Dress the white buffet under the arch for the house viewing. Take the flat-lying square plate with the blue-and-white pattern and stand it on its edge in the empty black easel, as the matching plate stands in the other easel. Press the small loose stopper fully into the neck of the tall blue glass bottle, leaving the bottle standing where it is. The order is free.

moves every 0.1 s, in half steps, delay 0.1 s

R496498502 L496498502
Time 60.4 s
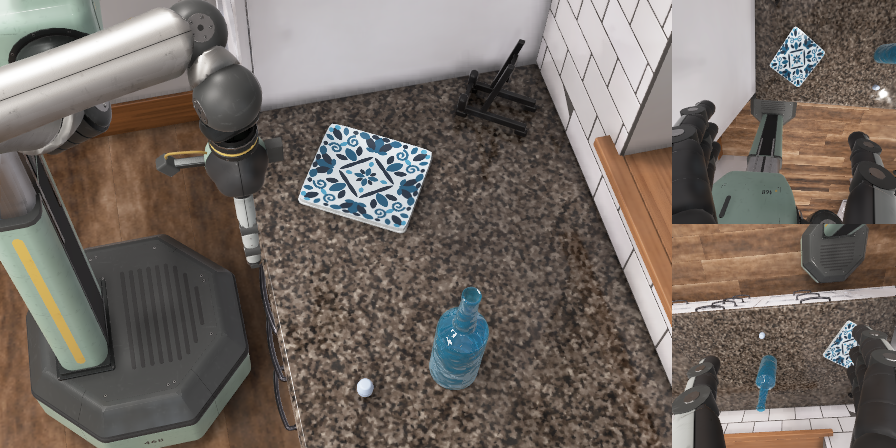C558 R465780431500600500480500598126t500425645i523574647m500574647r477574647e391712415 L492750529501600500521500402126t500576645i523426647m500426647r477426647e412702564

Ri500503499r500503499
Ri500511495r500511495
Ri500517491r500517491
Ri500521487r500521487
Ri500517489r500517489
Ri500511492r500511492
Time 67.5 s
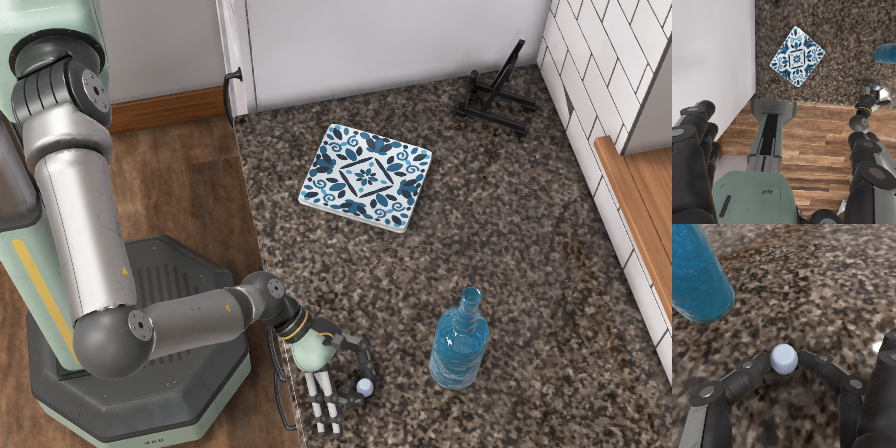C558 R506889411568561460449500414021t500480644i523594636m500519646r477594636e424789389 L492750529501600500521500402126t500576645i523426647m500426647r477426647e412702564

Rt500514495i500497502m500479491r500497502
Rm500479492
Rt500513496m500480493
Ri500502499m500481493r500502499
Rt500512496
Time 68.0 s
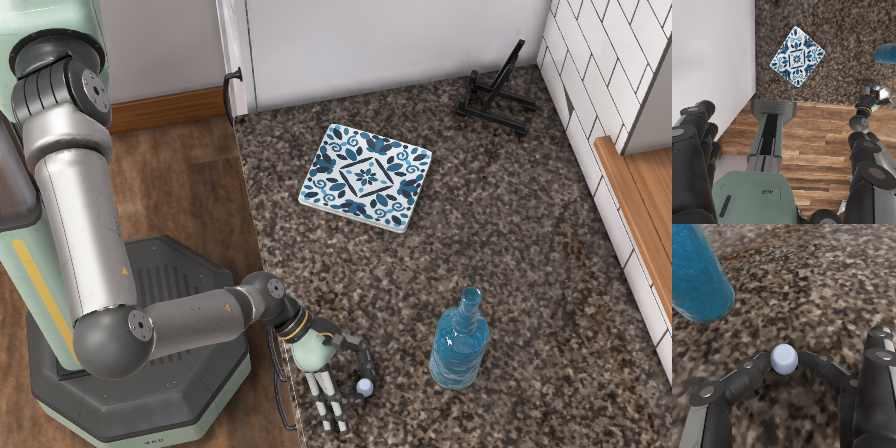C558 R506889411568561460449500414021t500480644i523587642m500519646r477587642e424789389 L492750529501600500521500402126t500576645i523426647m500426647r477426647e412702564

Rt500511496m500482493
Rm500483494
Rt500510497m500484494
hold
hold
R499490502t500510497m500485495
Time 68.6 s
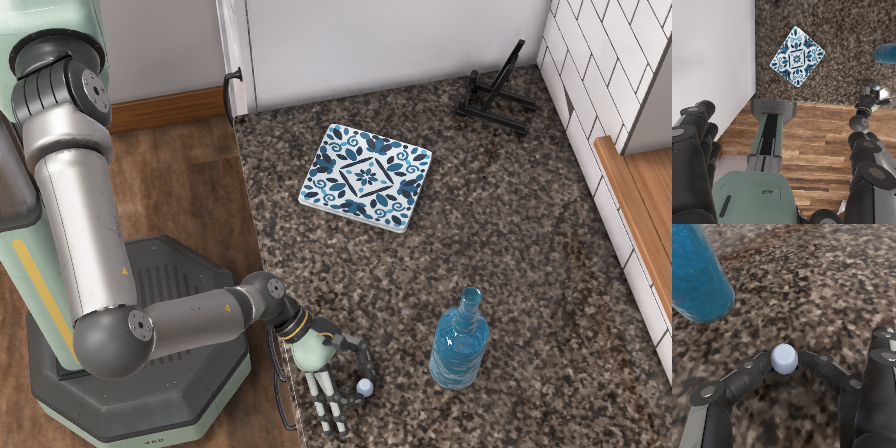C558 R506889411568562460449500414022t500480645i523589640m500519646r477589640e424789389 L492750529501600500521500402126t500576645i523426647m500426647r477426647e412702564

R499478502t500509497
R499460502500498500500
R499444502m500486495
R504428505500496500500
R511416508500492500500
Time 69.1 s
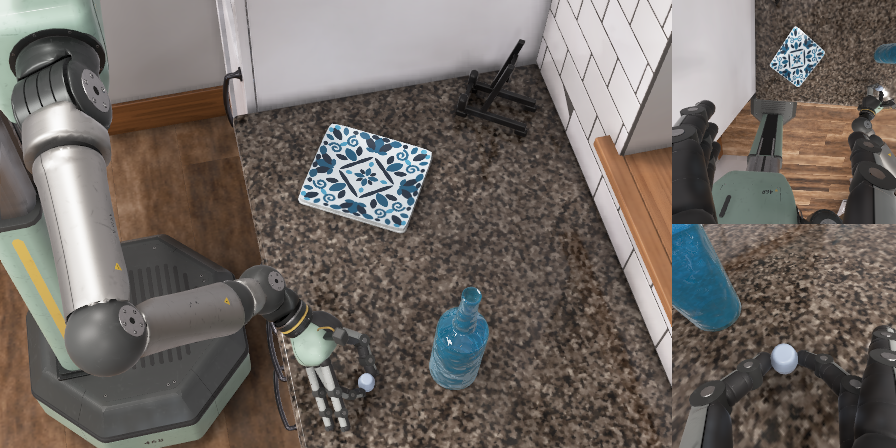C558 R507879412568562461450500413022t500480645i523589640m500519646r477589640e421780387 L492750529501600500521500402126t500576645i523426647m500426647r477426647e412702564

R518408510500490500500
R522402511500488500500
R524404512500486500500
R525404510500486500500e470468498
R528402510500486500500
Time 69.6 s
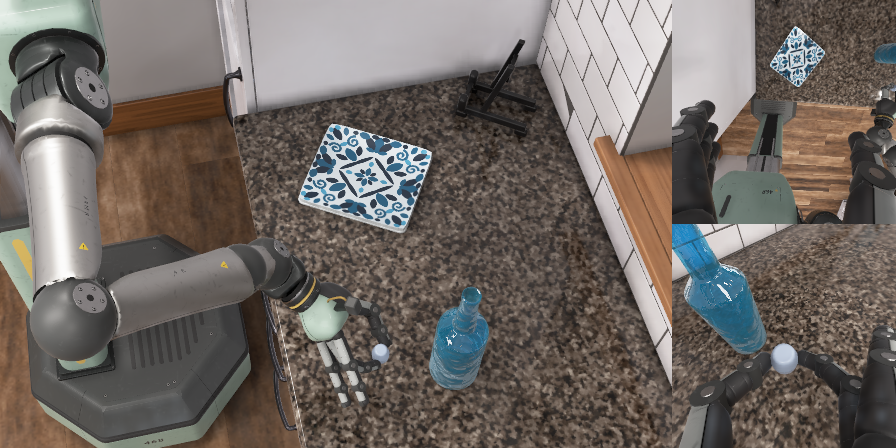C558 R513855414572561469460500408022t500480645i523589640m500519646r477589640e413766386 L492750529501600500521500402126t500576645i523426647m500426647r477426647e412702564

R532402510500486500500
R532408510499486502500
R536410511499486502500
R545414512500486500500
R552416512500486500500
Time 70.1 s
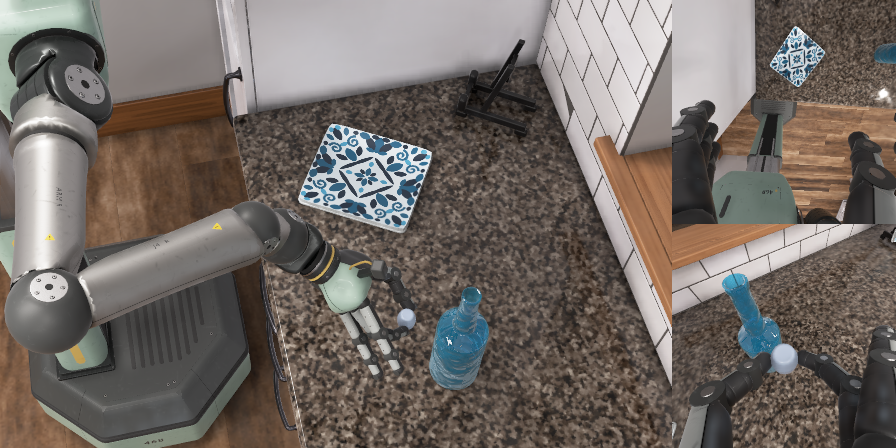C558 R522830417575562478473500404022t500480645i523589640m500519646r477589640e411764386 L492750529501600500521500402126t500576645i523426647m500426647r477426647e412702564

R560424513500486500500
R566434514500486500500
R573448514498486499500
R573462514498486499500
R555476512501490498500
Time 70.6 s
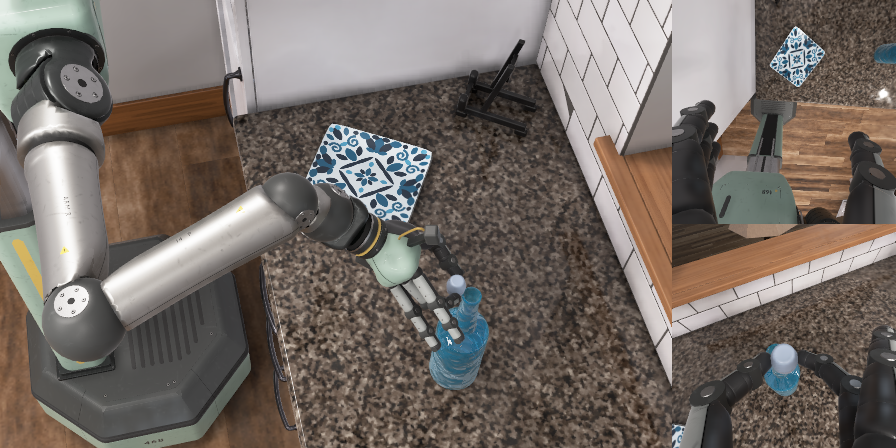C558 R540813420578562489486500401022t500480645i523589640m500519646r477589640e424775388 L492750529501600500521500402126t500576645i523426647m500426647r477426647e412702564

R533484509
R513490506498498499500
hold
hold
hold
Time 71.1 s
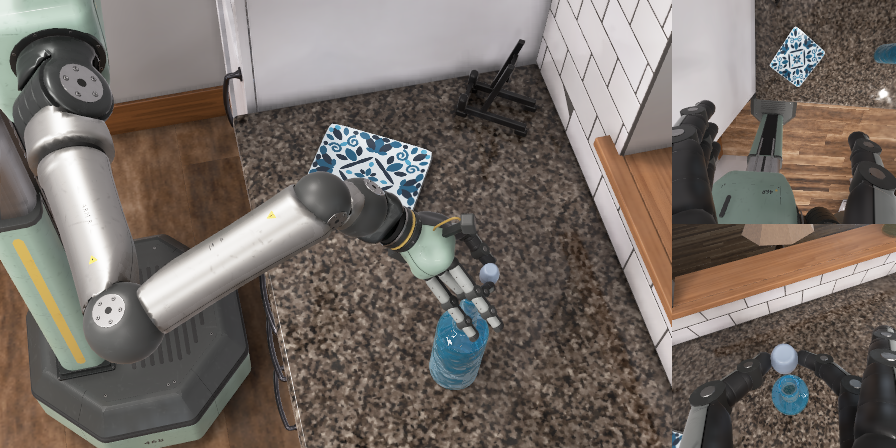C558 R547811422578562492489500401022t500480645i523589640m500519646r477589640e429779389 L492750529501600500521500402126t500576645i523426647m500426647r477426647e411701564

R492506501
R487516501
R482524502
R478530504
R479528502
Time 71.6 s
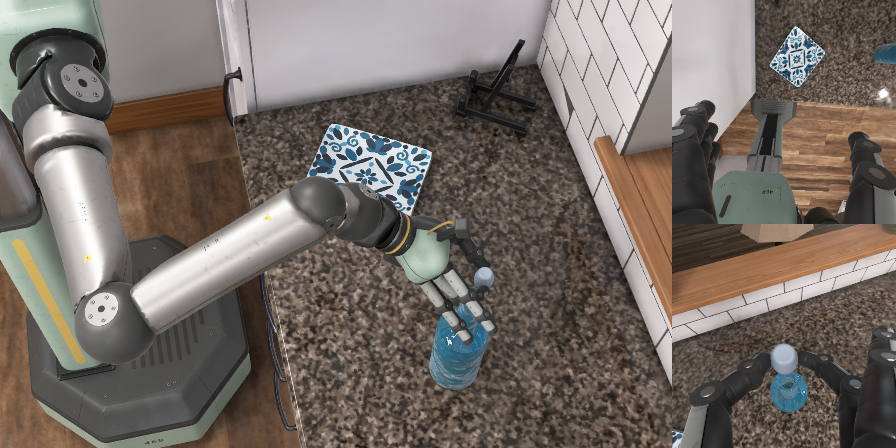C558 R545815422578562491489500401022t500480645i523589640m500519646r477589640e425776388 L492750529500600500521500402126t500576645i523426647m500426647r477426647e412701564

R486524502
R492520501
R496518502 L498500503
R499516502
R496516502
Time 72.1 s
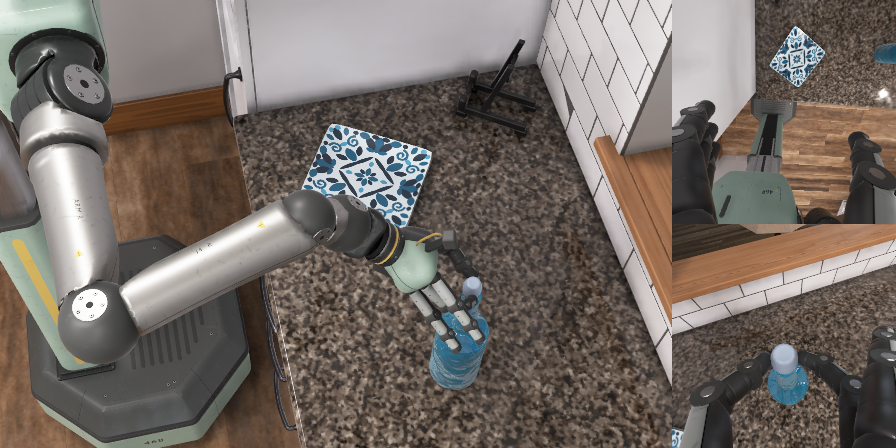C558 R543822422578562492489500401022t500480645i523589640m500519646r477589640e423774388 L492750529501600500521500402126t500576645i523426647m500426647r477426647e412701564

R496512502
R496506502t500507498m500490497
Rt500502499m500496499
Rt500499500m500501500
hold
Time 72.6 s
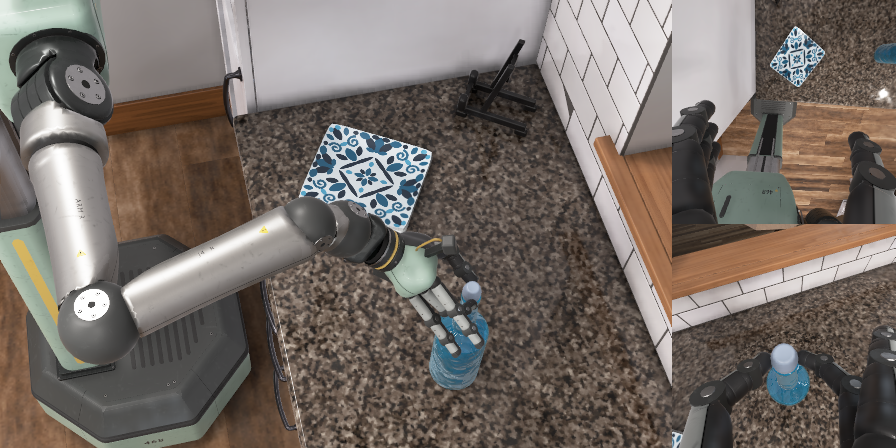C558 R543824422578562491489500401023t500479645i523589640m500520647r477589640e422774387 L492750529501600500521500402126t500576645i523426647m500426647r477426647e412701564

Rt500499500
Rt500499500m500501500
Rt500497500m500503500
Rt500495500m500504500
Rt500496500i500503498r500503498
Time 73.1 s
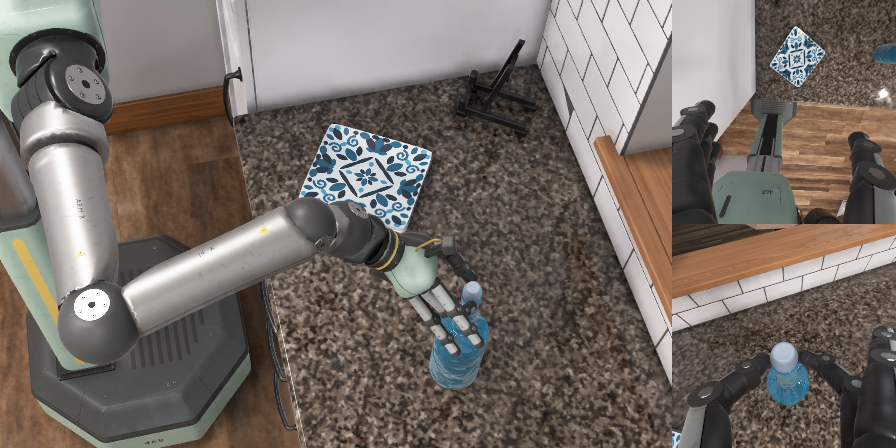C558 R543825422578562492489500401028t500477645i523589640m500523647r477589640e422774387 L492750529501600500521500402126t500576645i523426647m500426647r477426647e412701564

Ri500506495r500506495
hold
Ri500510492r500510492
R499492502i500511491r500511491
R499480502i500509492r500509492
R497470500i500507494r500507494
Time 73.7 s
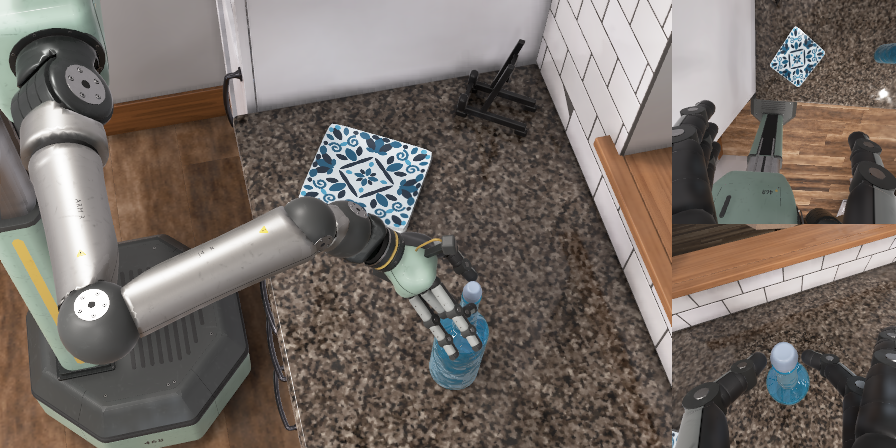C558 R543824422578562492489500401034t500473645i523597634m500525647r477597634e422774388 L492750529501600500521500402126t500576645i523426647m500426647r477426647e412701564

R495464497i500507494
R495464489i500504496
R496476478i500503497
R493490471i500501499
R493504478r500502498
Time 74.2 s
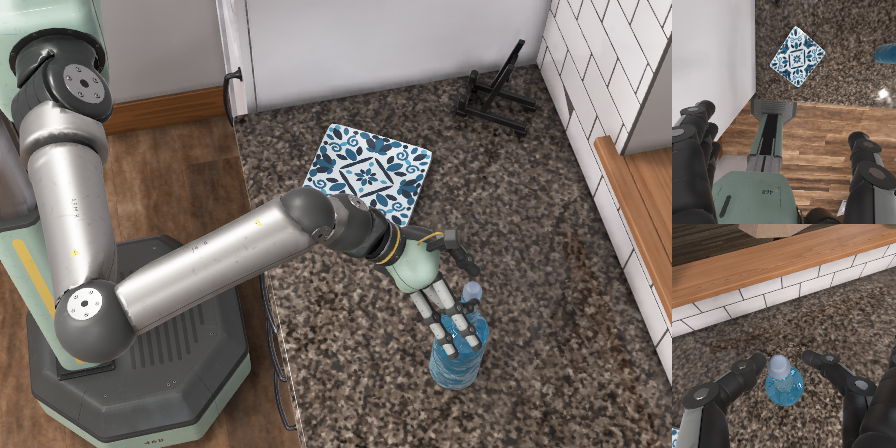C558 R543817418578562491489500401034t500473645i523602630m500525647r477601631e420772387 L492750529501600500521500402126t500576645i523426647m500426647r477426647e412701564

R495512489
R497516498
R497520500
R497524500r500503497
R497526498
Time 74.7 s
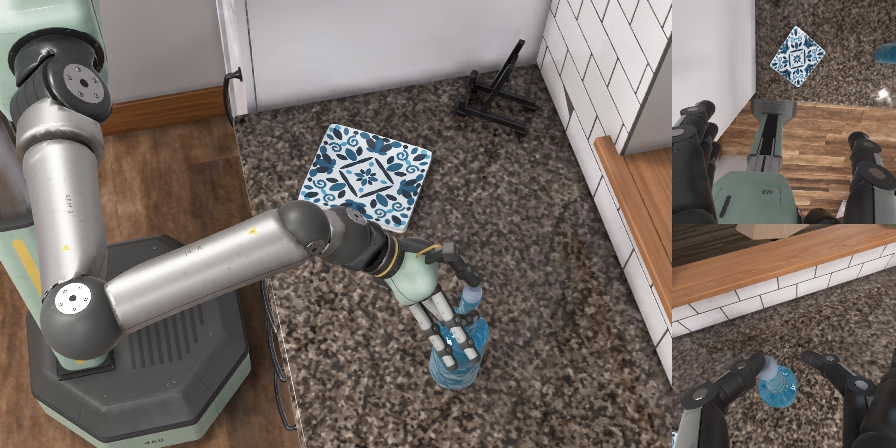C558 R542818416579560492489501401034t500473644i523603629m500525647r477601631e418770387 L492750529501600500521500402126t500576645i523426647m500426647r477426647e412701564

hold
hold
Rt500500501
hold
hold
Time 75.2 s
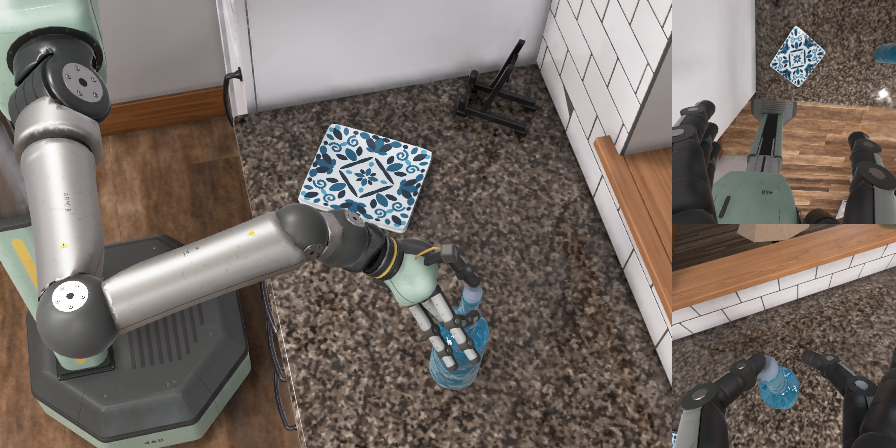C558 R542818416580560493489502401035t500473644i523603629m500525647r477601631e418770387 L492750529501600500521500402126t500576645i523426647m500426647r477426647e412702564

R496520499
R496512499
R493498500
R487482501t500501501
R472470505e487492498
R455462508e471480497
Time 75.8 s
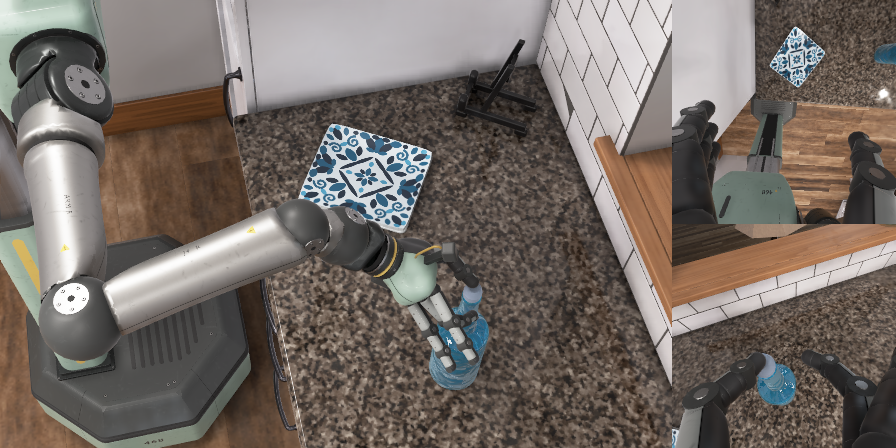C558 R540815415578562492489500401035t500473646i523603629m500525647r477601631e417769387 L493750529500600500521500402126t500576645i523426647m500426647r477426647e412702564

R441466510
R437472510t500500499
R451482507
R472490505
R489496502
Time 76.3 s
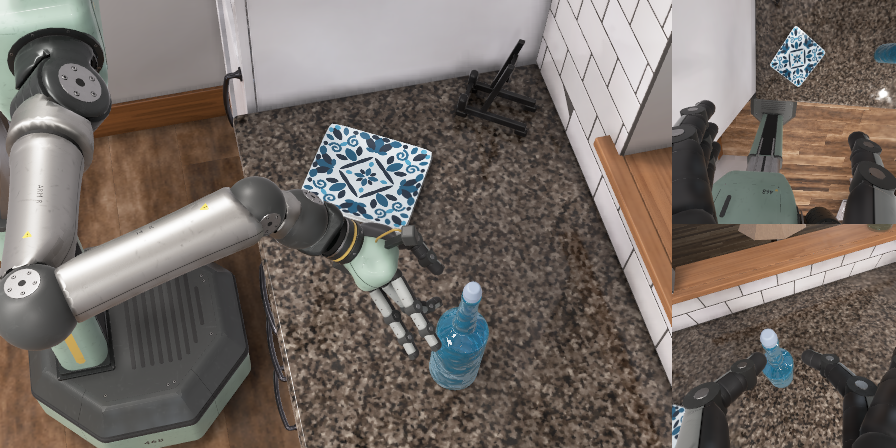C558 R527809417578561491489500401034t500473645i523603629m500525647r477601631e406761386 L492750529501600500521500402126t500576645i523426647m500426647r477426647e412702564

hold
hold
R495496504
hold
Rt500493503i500496504m500507502r500499501
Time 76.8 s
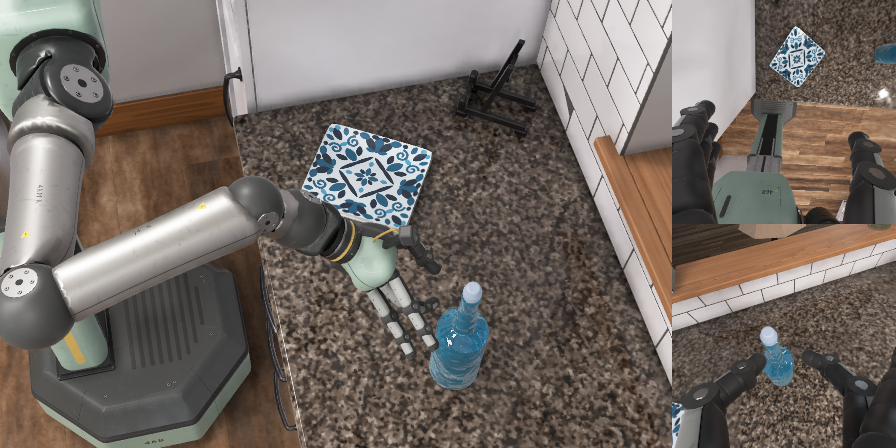C558 R527809417578562492489500401034t500473645i523603629m500525647r477601631e406761386 L492750529501600500521500402126t500576645i523426647m500426647r477426647e412701564

Rt500477505i500487510m500519503r500490508
Rt500461503i500480514m500536502r500480513
Rt500461499i500480513m500537499r500480512
Rt500469495i500482509m500527497
Rt500483495m500517496r500490504
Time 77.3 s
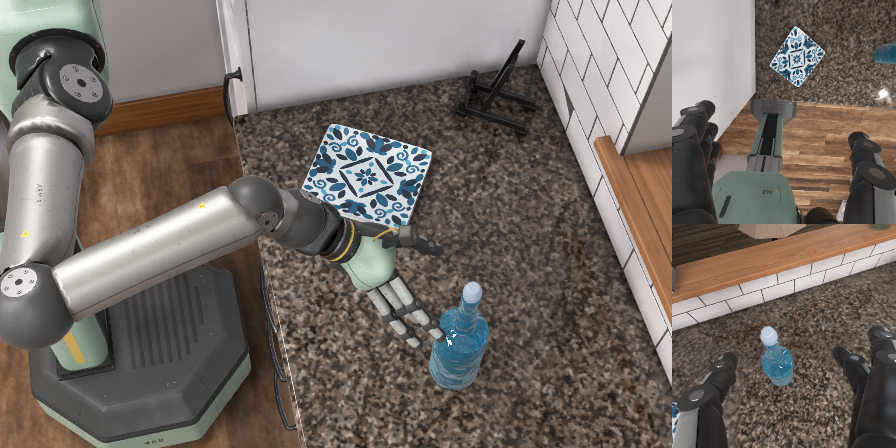C558 R528810417578562492489500401115t500433648i523580645m500565649r477580644e406761386 L492750529500600500521500402126t500576645i523426647m500426647r477426647e412702564

Rt500491497
hold
R498498503502500501500t500499499i500498500m500499500r500497501
R498504510509504501500t500504499i500495500m500495500r500494500
R498514523517510504500m500495500
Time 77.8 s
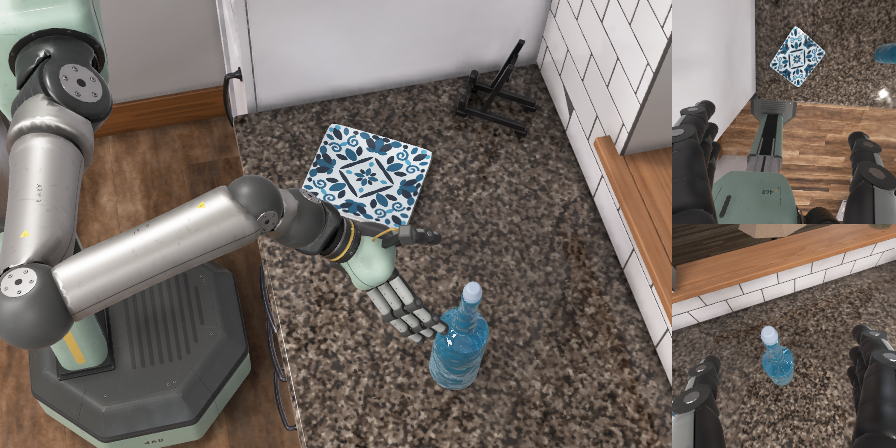C558 R527810418578562492488502401126t500427645i523571647m500571647r477572647e406761386 L492750529501600500521500402126t500576645i523426647m500426647r477426647e412702564

R501530544529520508500t500503500i500498500m500499500r500498500
R502540560542526510500t500505502i500498501m500498501r500498501
R503546568548532512500t500501500i500499500m500499500r500499500
R504548571548534514500t500502501m500498500r500498500
R504548574547536516500t500507502i500497501m500496501r500496501
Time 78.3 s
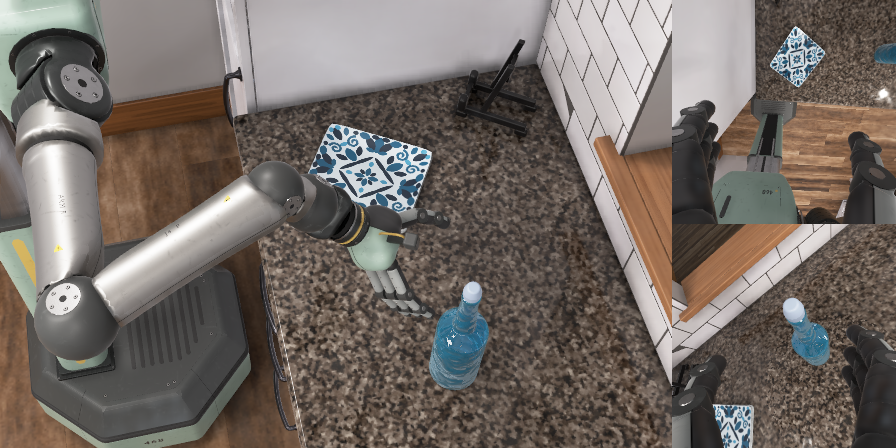C558 R529821433570572500463536414118t500431646i523568647m500567647r477568647e421773387 L492750529501600500521500402126t500576645i523426647m500426647r477426647e412702564

R504546574547536516500t500512502i500494501m500494501r500494501
R508546576546538518500t500498498i500500499m500501499r500501499
R508546576543540518500t500494498i500502499m500503499r500503499
R510546580542542520500e573554539
R510546580542544520500t500496499e568538543
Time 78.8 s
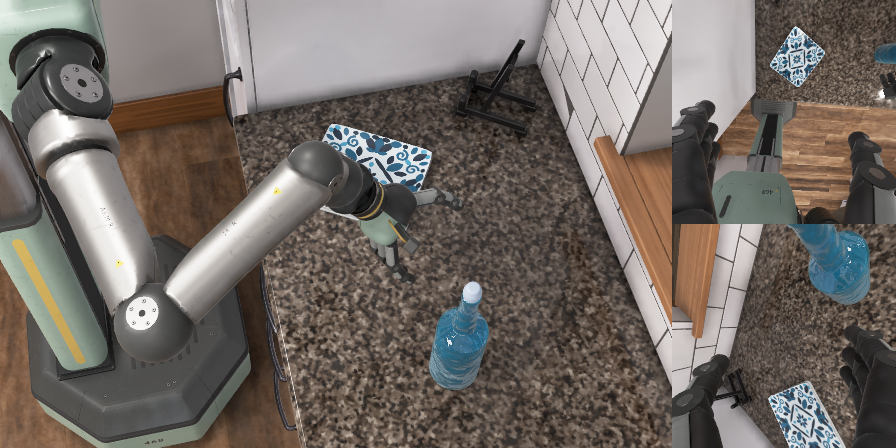C558 R531835453558581509430555455118t500432646i523567647m500567647r477567647e440789395 L492750529501600500521500402126t500576645i523426647m500426647r477426647e412702564

R511544581539546520500e567522544
R511544581537546521500e564508545
R512542584534546521500e564500548
R511544586531548522500e565498553
R509544585529550521500e561494555
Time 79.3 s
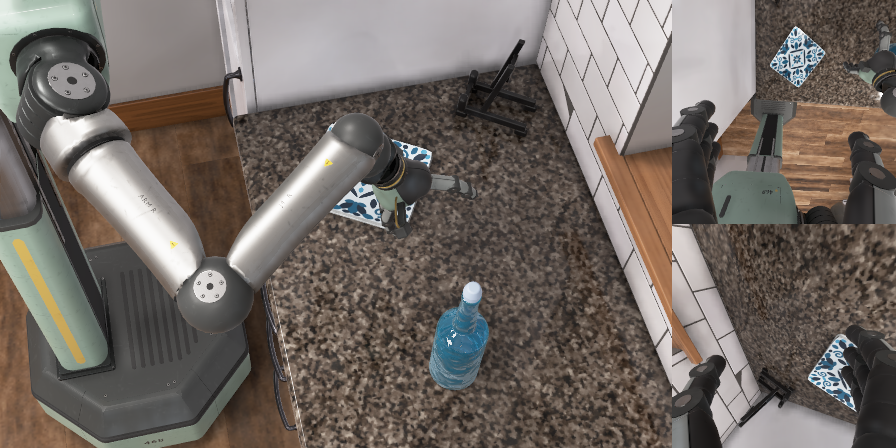C558 R535848476546588515411545508119t500430645i523567647m500567647r477568647e458791408 L492750529501600500521500402126t500576645i523426647m500426647r477426647e411702564

R510544587528552522500e563492564
R510544590526552523500e563496571
R508544593523554523500e561500580
R504546596520556524500e558498587
R504548598518556523500e554504597
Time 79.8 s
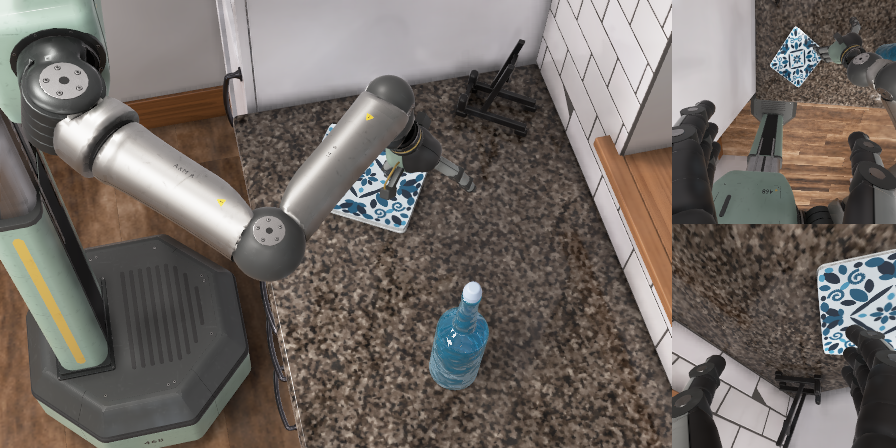C558 R537861500534593515421519559119t500430645i523567647m500567647r477568647e474790428 L492750529501600500521500402126t500576645i523426647m500426647r477426647e411702564

R502548599514556522500e550504606
R498546597511554522500e542508610
R495544597511554520500e536504613
R493544590509552519500e525510608
R495530567505538513500
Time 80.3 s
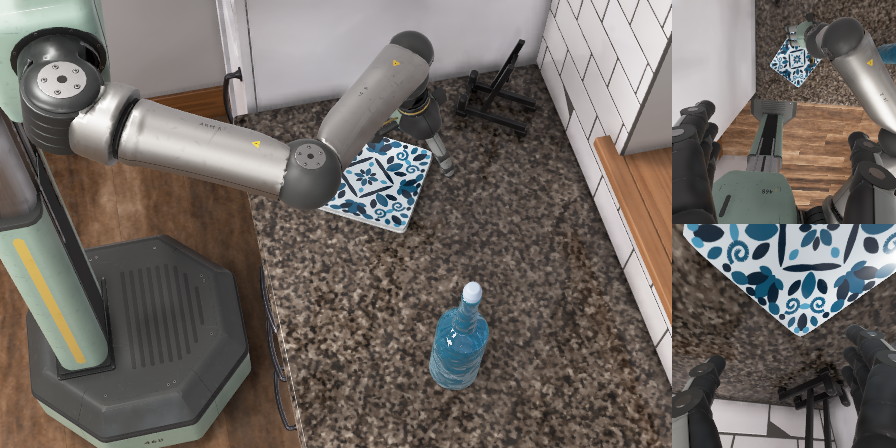C558 R538875526521597511459498591119t500430645i523567647m500567647r477568647e485792456 L492750529501600500521500402126t500576645i523426647m500426647r477426647e411702564

R495520543503524510500
R496508519502512504500
R495502507
hold
hold
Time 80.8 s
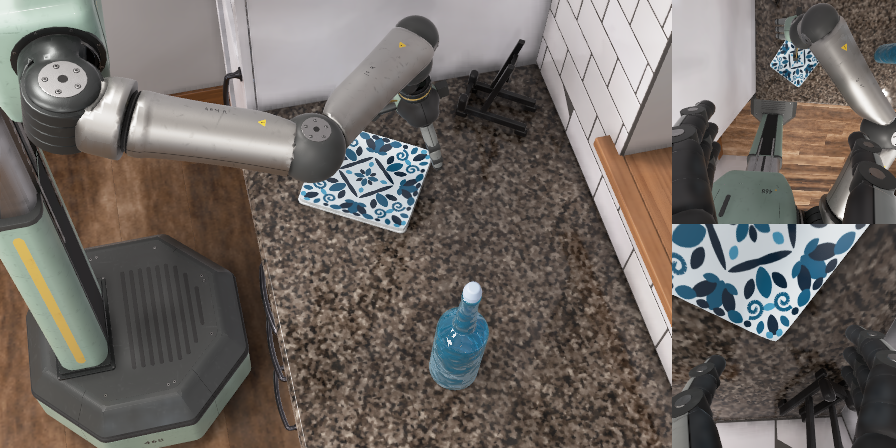C558 R537878531518598511470495595119t500430645i523567647m500567647r477568647e485793464 L492750529501600500521500402126t500576645i523426647m500426647r477426647e411702564

R497506500
R498518499
R498534496499500502500
R497546493
R496548492
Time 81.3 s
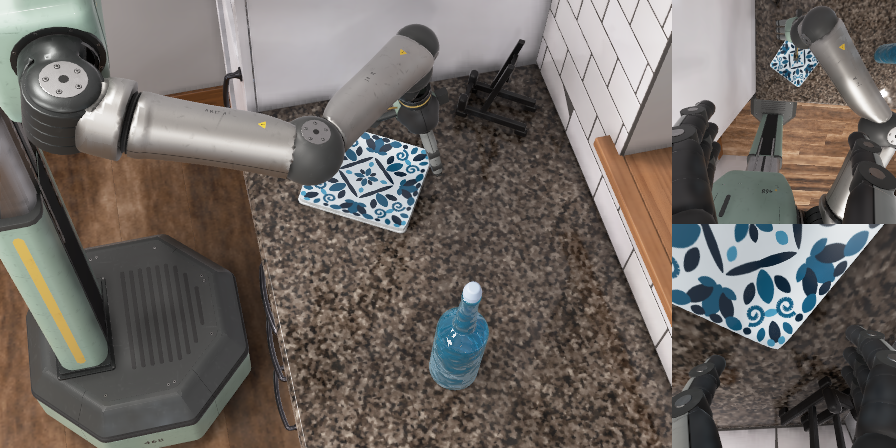C558 R537885530517598510470495595119t500430645i523567647m500567647r477568647e485797464 L492750529501600500521500402126t500576645i523426647m500426647r477426647e411702564

R491542491
R482526490500502500500
R470512484500504500500
R459502479500508500500
R451500473500512500500
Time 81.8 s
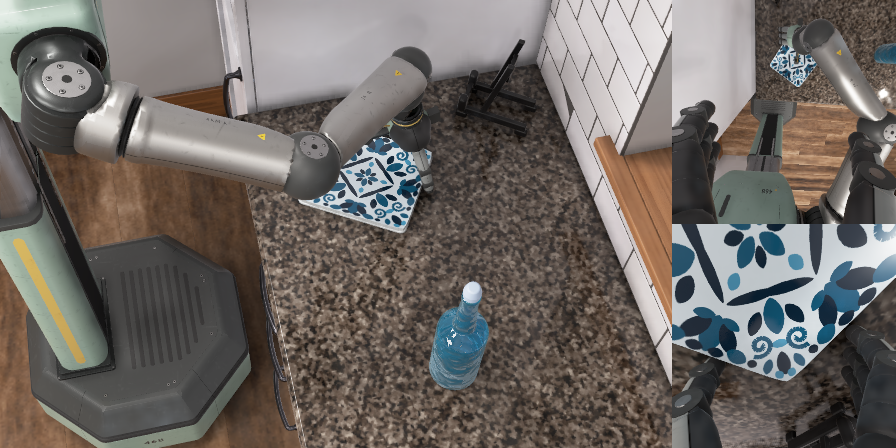C558 R532892526517598510473495596120t500430645i523567647m500567647r477568647e483801459 L492750529501600500521500402126t500576645i523426647m500426647r477426647e411702564

R446498472500516500500
R445498471500520500500
R445498474500520500500
R446498477500518500500t500501500e492500473
R444498478499518502500e497486476
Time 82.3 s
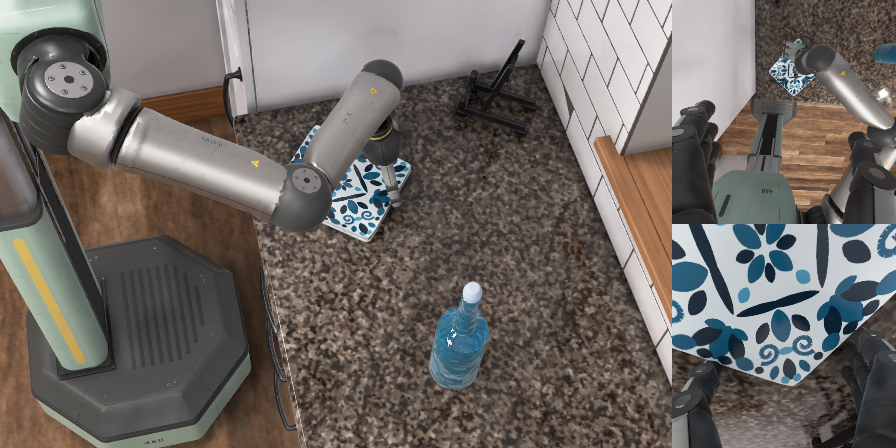C558 R518892519519598507489495599120t500430645i523569647m500567647r477568647e480803448 L492750529501600500521500402126t500576645i523426647m500426647r477426647e411702564

R443498480499520502500e499482480
R444498483500520500500e500480483
R443498484500520500500e500482486
R440498485500520500500e502482494
R440498487499520502500e503482495
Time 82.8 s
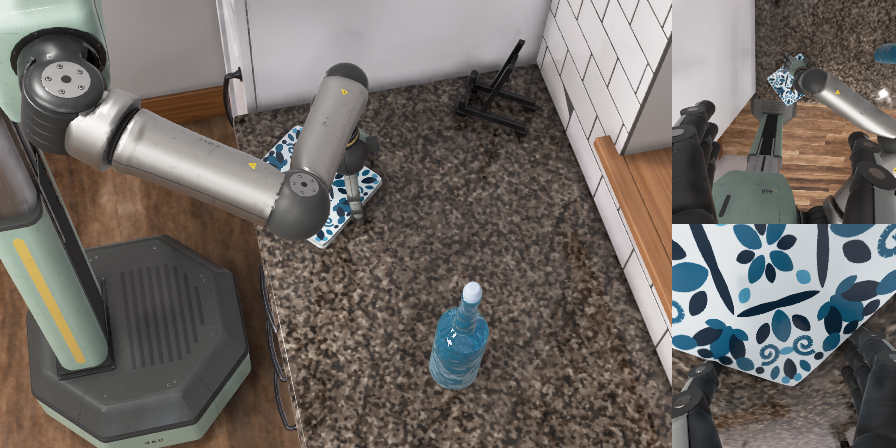C558 R504892513520598503507495600119t500430645i523569646m500567647r477568647e480798443 L492750529501600500521500402126t500576645i523426647m500426647r477426647e411702564

R441498490499520502500i500498500e507476500
R440498492500520500500e509474509
R440498495500518500500e511472512
R443498497500518500500e511476515
R452498498500516500500e510480517
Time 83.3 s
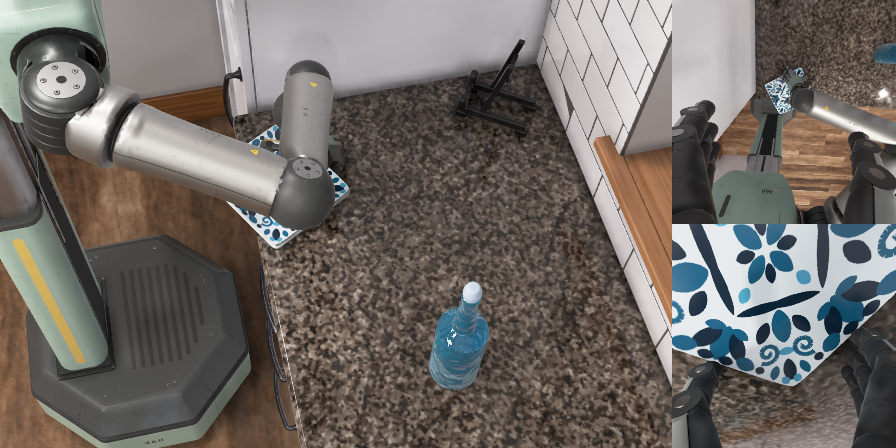C558 R489892511520598500525495597120t500430645i523568646m500567647r477568647e482791445 L492750529501600500521500402126t500576645i523426647m500426647r477426647e412702564

R464496499499512502500e508486513
R480488501i500498501e506484509
R493478500500502500500e504476501
R500462497507500497500e499460477
R496452492516498494500t500503501m500499500r500499500e483462447
